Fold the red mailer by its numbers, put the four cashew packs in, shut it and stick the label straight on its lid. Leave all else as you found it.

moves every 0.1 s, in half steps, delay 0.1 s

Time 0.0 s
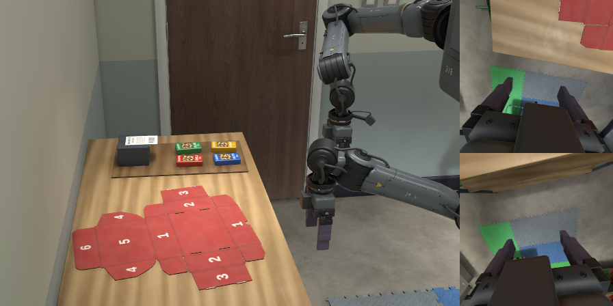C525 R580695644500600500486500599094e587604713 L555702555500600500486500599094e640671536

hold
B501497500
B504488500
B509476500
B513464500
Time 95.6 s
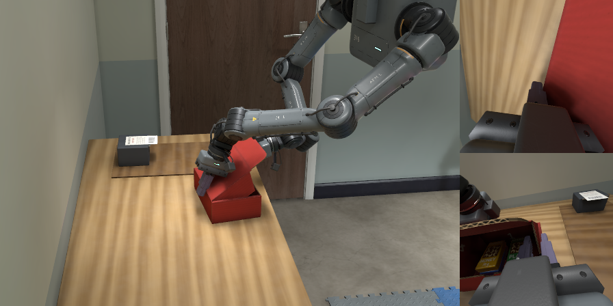C525 R500711689406523474473500596021e553663771 L478723647460591489588541525000e573647616

R558484515e557526533
R588470516501500496500e599544547
R594460499505502487500e597540528
R576450475506500479479e586534500
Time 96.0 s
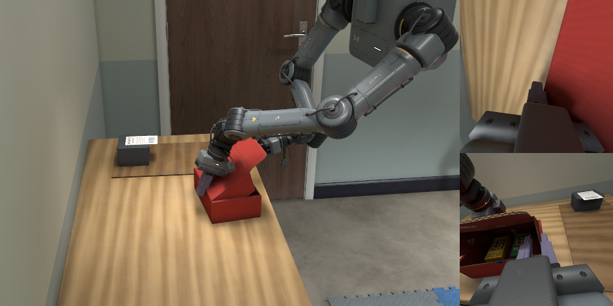C525 R513707691407526474473500596021e569670778 L478724647460591488588541525000e573647616

R563446459506500477500e590536474
R556446451506500477500e600538445
R542444441506500477500e603534415
R520448435508500477500e600524388
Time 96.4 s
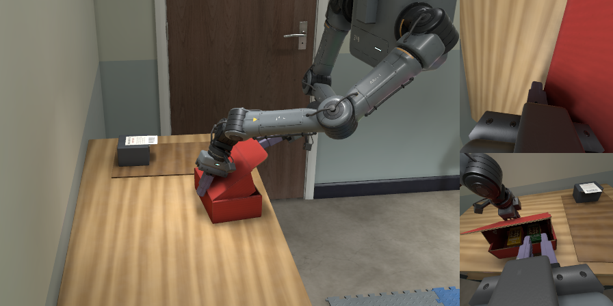C525 R527695682414544475472501596020e590678767 L478724647460591488587542525000e573647616

R498462433508500477500e580510374
R486476445506500481500e553498392
R491490472e525496444
R499498494
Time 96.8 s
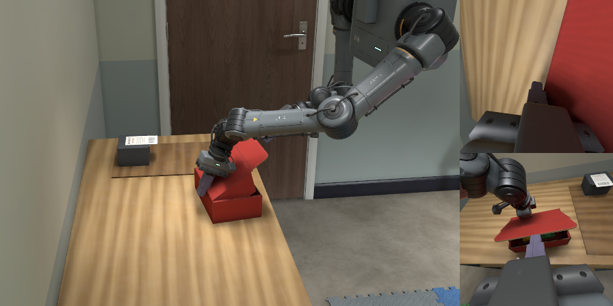C525 R526687668421557477473501596000e603679746 L478724647460591488587542525000e573647616

hold
hold
R486510497500498500500e506500503 L502502500
R474520495e514500503 L504502501500498500500
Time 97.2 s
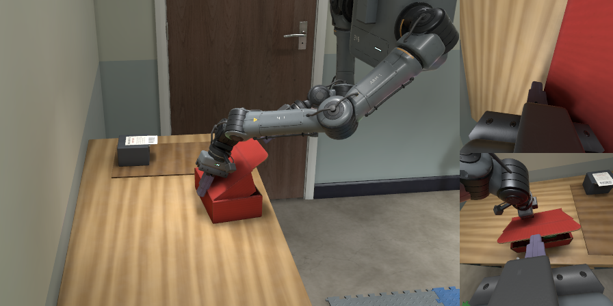C525 R526687668421557477472500596000e603679746 L478724647460591488587542525000e573647616

R488526498e528498505 L506502501
R506532503e537498511
R508544503500500502500e525502521
R504552503499500504500
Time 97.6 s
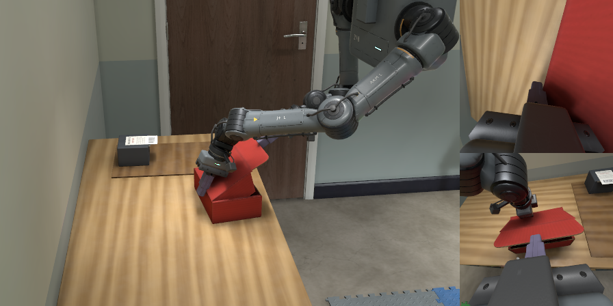C525 R525693668421557477472500596000e610678748 L478723647460591488587542526000e573647616

R496556499499498508500 L506504501500500500500
R488556498498498510500
R483552495498500512500
R479546494495500513500
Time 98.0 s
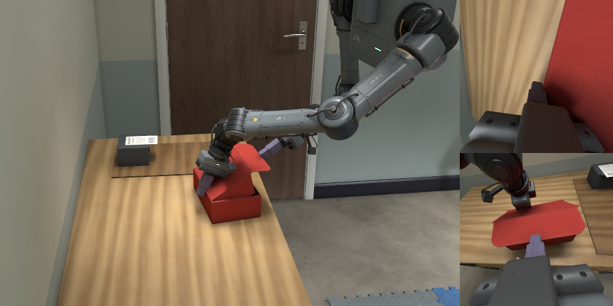C525 R525704668419553475471500596000e609679754 L478723646459590488587543526000e573647615

R473540493495500513500
R469534492496500511500 L506506503
R465526491498500510500
R467518492499500506500 L504506503500500502500
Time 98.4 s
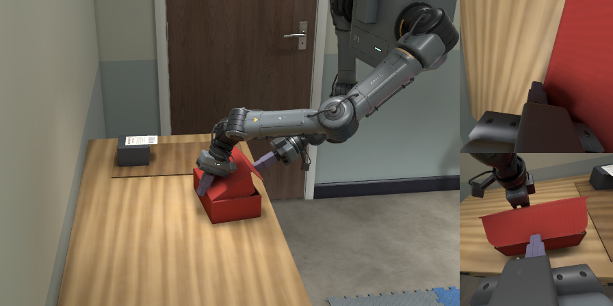C525 R519712667414544474471500596000e605679754 L478723646459591488587542526000e573647615

R473510493 L502504502496500511500
R481504494 L502502500494500521500
L500500502491500529500
R499496504 L502500502490502533500
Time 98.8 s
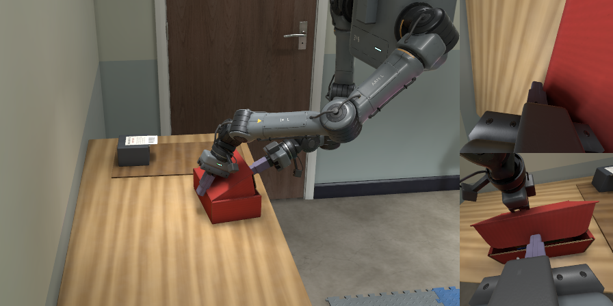C525 R514715665413543474471500596000e603679752 L477723646450585485582552525000e577649610

R522474526501500496500 L502500502493502527500
R536450547503500492500 L504502501494500519500
R511438551504500491500e505498540 L504504501495500513500
R466436539502500490500 L504504501496502509500
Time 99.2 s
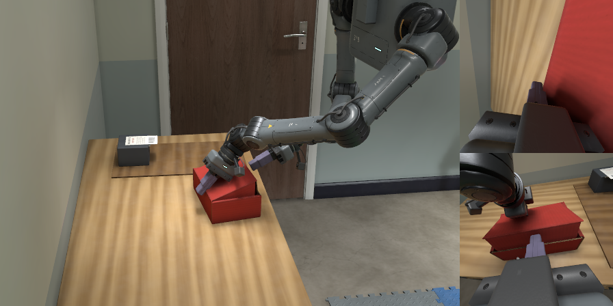C525 R519707672415547474471500596000e606679759 L477722646436575481571567522000e578648605

R426464517502500490500
R415508497504500491500 L502498498501498504500
R450542495 L500464488510490502500e506494481
R494564501 L500426476518480501500
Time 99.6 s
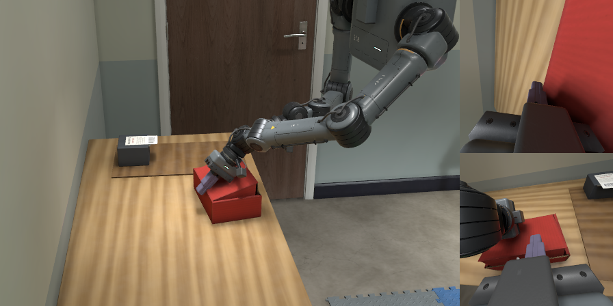C525 R504703675418553476471500596000e597679757 L477721646435573480569568523000e579648603

R511566504 L518416459522476502500
R509556504 L541434444524474500500
R506542501 L561460434524474500500
R504530501 L574482430522474500540
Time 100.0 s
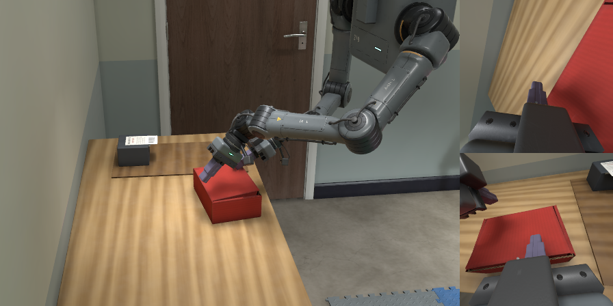C525 R505716675419553476471500596000e599679759 L483705636438576481562563547000e591651593

R502518500 L580492431522474500540
R504506503502500498536 L580494431522474500540
R507472507506498499500 L582496432522472500540
R504434513512496502500e489500514 L581496434520472500540e583516479
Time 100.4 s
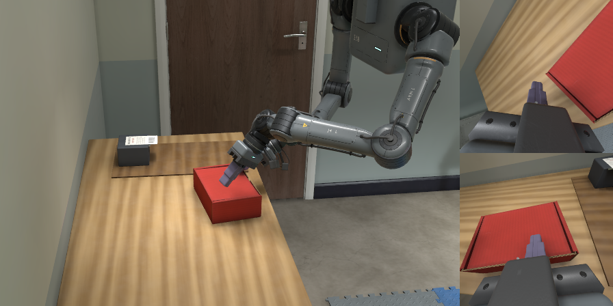C525 R505717675418552476471499596000e599679759 L500702621441579483551553568003e611657586

R483428527521490508500 L579494433521472498540e579510482
R464452542528486511500 L570494438521474498540
R451476554530486512500 L543498463512484500540
R449494558532486512500 L514502488502494500540
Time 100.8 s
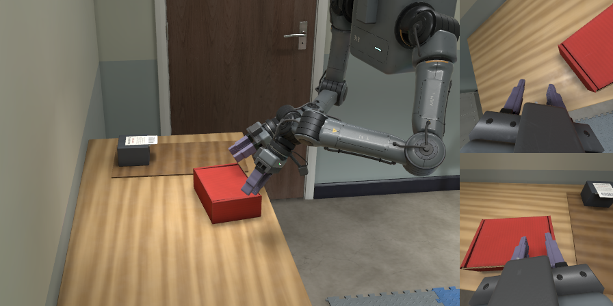C525 R500704683417551478464481591036e592678767 L517701607445582484536541584061e626659583

R445498557532484514500
R445500557532484514500
R447502555532486512500
R447502555533486510500
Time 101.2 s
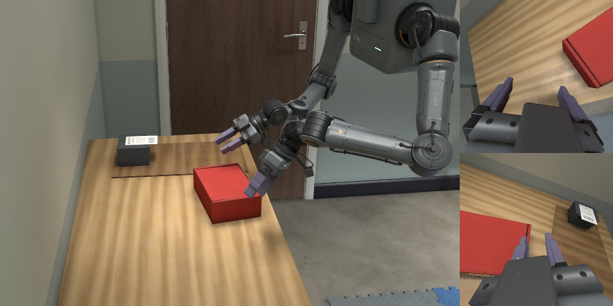C525 R488704695414548480457455579036e584675778 L517701607445582483535541584094e626659583

R445500555532486512500
R445500557532486512500
R447502557533488510500e461472544
R447500557533488510500
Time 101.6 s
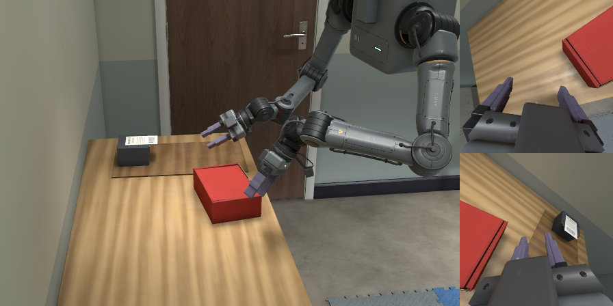C525 R476704708412545483454434560036e576669787 L517701607445582483535541584094e626659583

R447500557535488510500
R447500555535488510500
R447502555533488510500
R447502557533488508500
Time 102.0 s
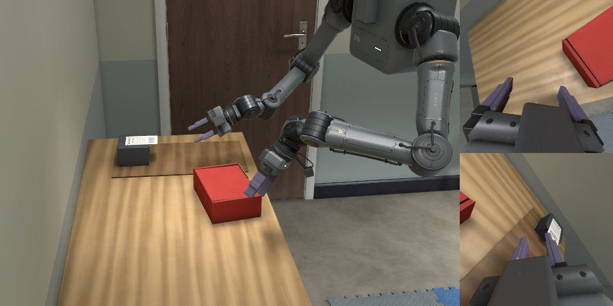C525 R464705720410542486456418536036e569663795 L517701607445582483535541584094e626659583

R447500557535488509500
R447500555535488509500
R447500555533488510500
R450500552531490508500
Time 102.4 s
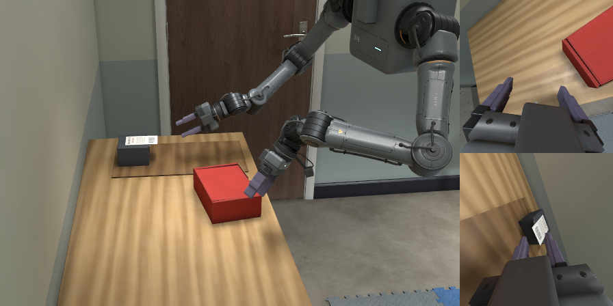C525 R452705733409539489460409509036e563657799 L517701607445582483535541584094e626659583

R470500531520494504500
R490500508
hold
hold
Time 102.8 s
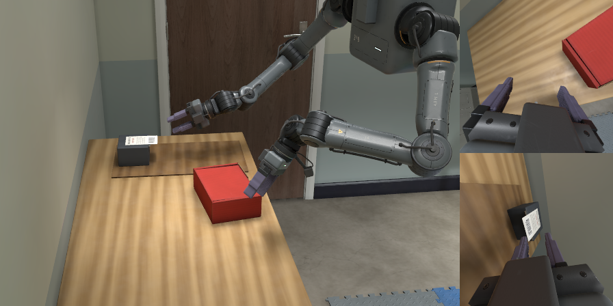C525 R447705739408538490463407496036e561655800 L517701607445582483535541584094e626659583

hold
hold
R482526501
R459552501502500500500
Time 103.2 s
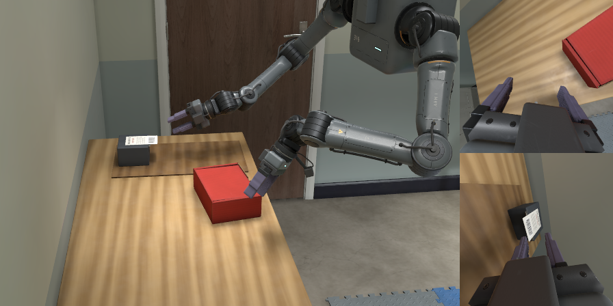C525 R446705739408538490463407496036e561656798 L517701607445582483535541584094e626659583

R446550496
R442534495
R446520496
R456510496
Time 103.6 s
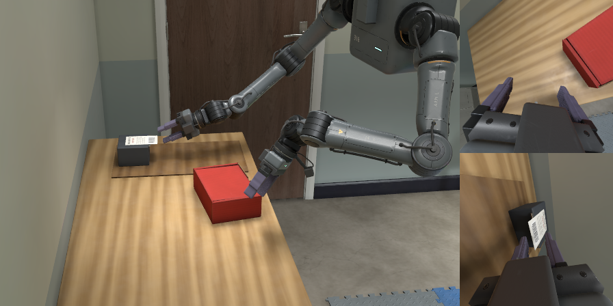C525 R434715738408537490463407495036e554659786 L517701607445582483535541584094e626659583

R476504498
hold
hold
R502500500500500500464
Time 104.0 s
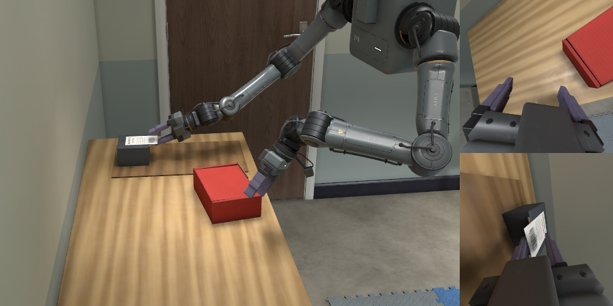C525 R430716738408538490463407495036e552659783 L517701607445582483535541584094e626659583

hold
hold
hold
hold
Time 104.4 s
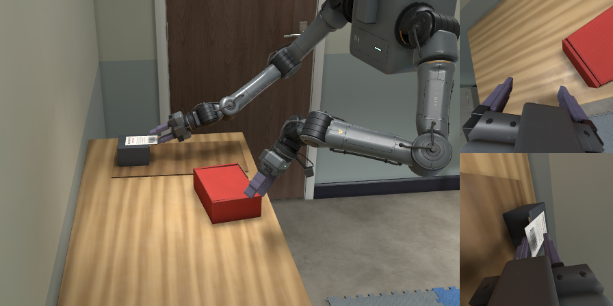C525 R430716737408538490463407495015e552659783 L517701607445582483535541584094e626659583

hold
R500498500
R500488500
R502476500
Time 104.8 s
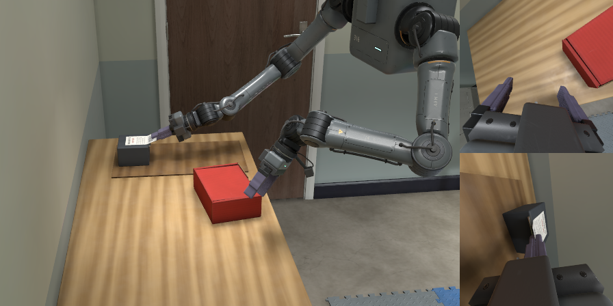C525 R430715738408538490463407496000e552658784 L517701607445582483535541584094e626659583

R506468501
R512462502
R520454502
R531448500
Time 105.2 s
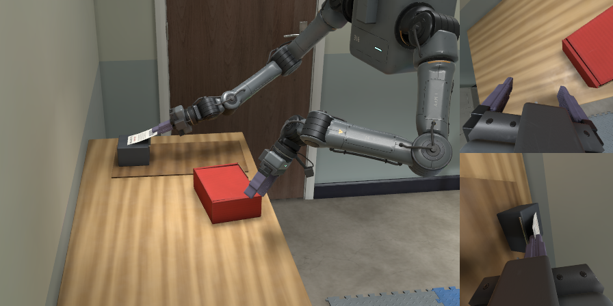C525 R432708738408538490463407495000e554656791 L517701607445582483535541584094e626659583

R549440491e519480552
R566438476500498500500
R574456453500496500500
R576480433500494500500
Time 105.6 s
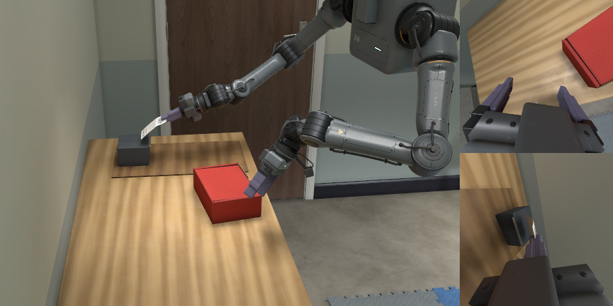C525 R444695734408538489463407495000e558653800 L517701607445582483535541584094e626659583

R572498420500494502500
R569508415500494502500
R569512415500494500500
R566512417500494500500
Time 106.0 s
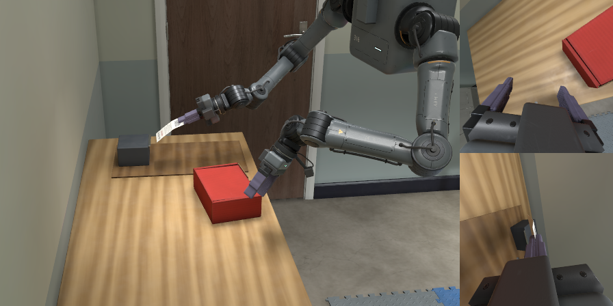C525 R460695717409537485463407493000e561659794 L517701607445582483535541584094e626659583

R566512417500494500500
R569512415500494500500
R569512415500494500500
R566510417500494500500e511528439
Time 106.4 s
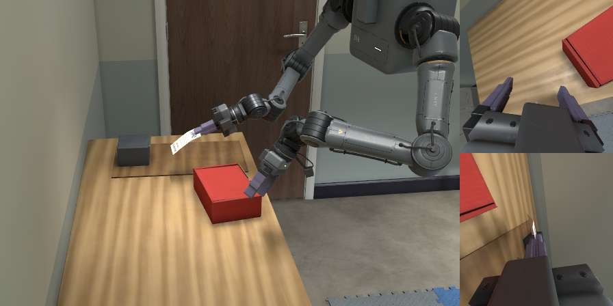C525 R475697698410538480463407491000e564666782 L517701607445582483535541584094e626659583

R566510417500494500500e512526437
R566510417e517526432
R568512417500496500500
R568512417500494500500
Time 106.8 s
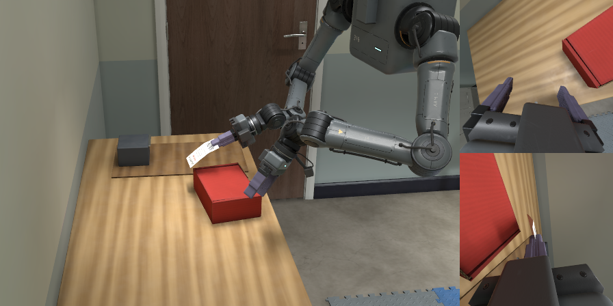C525 R490699679410538477464407490000e568672768 L517701607445582483535541584094e626659583

R566512419500494500500
R558510427
R535506456
R511502486
